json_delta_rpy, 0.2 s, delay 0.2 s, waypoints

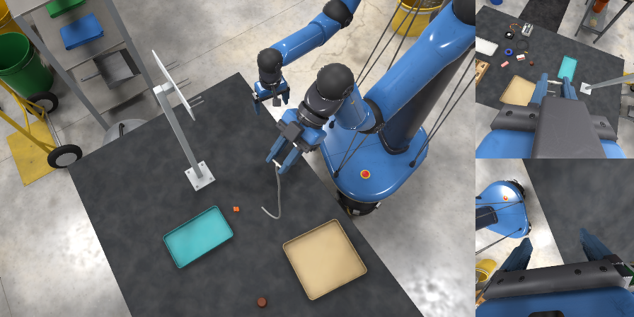R 527 50 981, 2 5 -100, 99 14 3, 94. L 605 407 1314, 64 33 -69, 46 -89 0, 29. Camera 707 766 2155, -2 -43 -90, -97 24 -10

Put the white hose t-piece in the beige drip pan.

{"right": {"position": {"x": -0.3, "y": 0.1, "z": 0.4}}, "left": {"position": {"x": -43.5, "y": 103.9, "z": -13.0}, "rotation": {"roll": -0.7, "pitch": 1.9, "yaw": 3.0}, "grip": 0.26}}
